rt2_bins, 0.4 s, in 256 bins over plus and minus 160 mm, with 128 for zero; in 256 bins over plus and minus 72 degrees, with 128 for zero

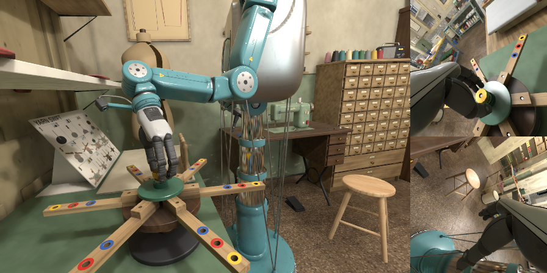R 2 -254 79, 3 28 -96, -100 -4 -4, 96, tips 15 -12 123, 21 106 124, 4 106 125. L 317 515 165, 0 0 -100, 64 -77 0, 39, tips 15 -20 125, 24 -74 126, 6 -74 125. Base. Camera 204 900 329, 2 -97 -24, -100 -1 -5

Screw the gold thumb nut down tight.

0 128 128 128 128 128 128 0 128 128 128 128 128 128 128 128 128 128 128 128 128 128 136 164 128 124 128 128 131 128 128 130 128 128 128 128
